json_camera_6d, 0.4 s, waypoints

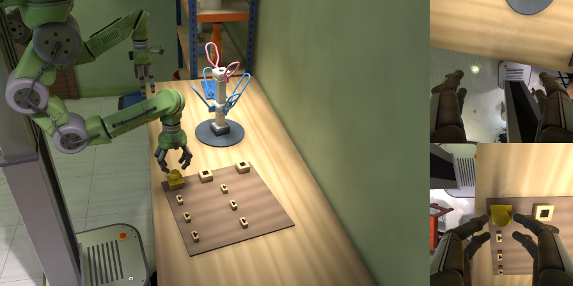R -141 76 1306, -1 81 59, 93 -20 29, 40, tips 18 -28 147, 18 28 147, -18 28 147, -18 -28 147. L -283 -245 1513, -1 81 59, 33 56 -76, 126, tips 18 74 147, 18 -74 147, -18 -74 147, -18 74 147. Base. Camera 1737, 1 -81 -59
{"right": {"position": [-0.141, 0.076, 1.306], "rotation": [-0.355, -0.552, 0.754, 0.935, -0.200, 0.293], "gripper": 0.040, "thumb": [0.018, -0.028, 0.147], "index": [0.018, 0.028, 0.147], "middle": [-0.018, 0.028, 0.147], "ring": [-0.018, -0.028, 0.147]}, "left": {"position": [-0.283, -0.245, 1.513], "rotation": [0.943, -0.183, 0.277, 0.332, 0.556, -0.762], "gripper": 0.126, "thumb": [0.018, 0.074, 0.147], "index": [0.018, -0.074, 0.147], "middle": [-0.018, -0.074, 0.147], "ring": [-0.018, 0.074, 0.147]}, "base": [0.000, 0.000, 0.000]}

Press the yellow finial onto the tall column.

{"right": {"position": [-0.142, 0.079, 1.309], "rotation": [-0.355, -0.551, 0.755, 0.935, -0.200, 0.294], "gripper": 0.040, "thumb": [0.018, -0.027, 0.147], "index": [0.018, 0.028, 0.147], "middle": [-0.018, 0.028, 0.147], "ring": [-0.018, -0.027, 0.147]}, "left": {"position": [-0.283, -0.245, 1.513], "rotation": [0.943, -0.183, 0.277, 0.332, 0.556, -0.762], "gripper": 0.126, "thumb": [0.018, 0.074, 0.147], "index": [0.018, -0.074, 0.147], "middle": [-0.018, -0.074, 0.147], "ring": [-0.018, 0.074, 0.147]}, "base": [0.000, 0.000, 0.000]}
